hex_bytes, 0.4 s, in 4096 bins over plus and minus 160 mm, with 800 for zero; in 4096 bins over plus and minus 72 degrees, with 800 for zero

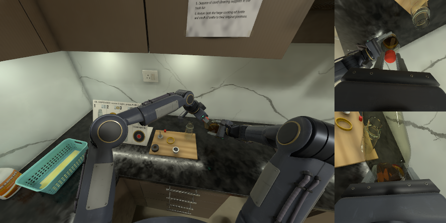R 299 529 536, -41 55 73, 43 -59 68, 74. L 209 408 485, 62 74 26, -37 -1 93, 31. Base. Camera 679, 0 59 80, 100 0 0

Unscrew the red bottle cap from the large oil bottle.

7FC8027FD7F48028045A98008027F98077FD36DC59800800800
